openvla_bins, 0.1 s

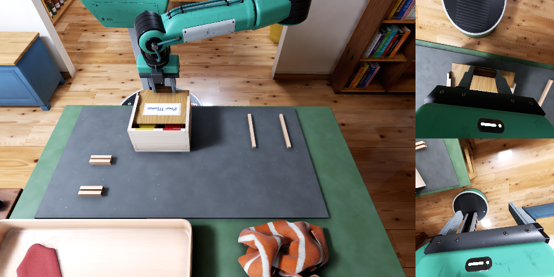R -604 -360 602, -2 61 79, -100 -3 0, 110. L -138 -159 760, -2 44 90, 100 0 2, 49. Camera 624, 1 -61 -79

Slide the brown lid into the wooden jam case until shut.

128 128 128 128 128 128 255 128 132 125 128 128 128 91
